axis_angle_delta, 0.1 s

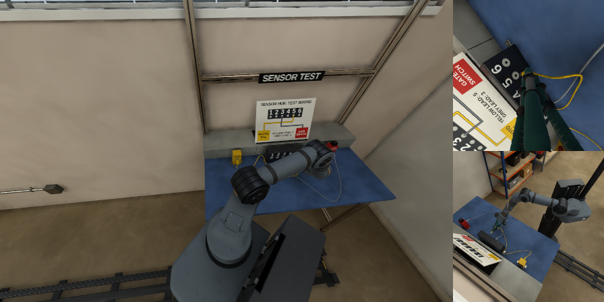R -11 -723 72, 34 -64 -69, -62 40 -67, 8. Base. Camera -11 106 894, 42 -54 -73, -79 -61 0

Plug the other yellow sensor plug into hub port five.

position: 0.3 -0.3 0.0; rotation: -0.01 -0.01 1.00 0.8; gripper: 0.0
base: 0.0 0.0 0.0
